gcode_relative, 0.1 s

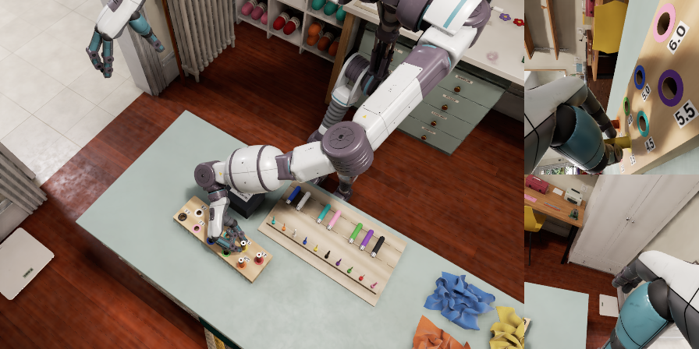R 750 -291 586, 0 0 -100, 98 -20 -1, 119, tips 21 -13 152, 30 130 154, 6 130 155. L 788 100 68, -22 76 -61, -95 -32 -6, 2, tips 22 -42 153, 24 -75 155, 9 -55 83. Base. Camera 1027 415 1242, -35 -33 -87, -70 72 1

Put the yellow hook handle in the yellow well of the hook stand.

T2 G91 G1 X0.1 Y-0.4 Z-0.2 A0.0 B0.0 C0.0 S3.1
T2 M100 (thumb) 0.0 1.0 0.0
T2 M100 (index) 0.0 -1.0 0.0
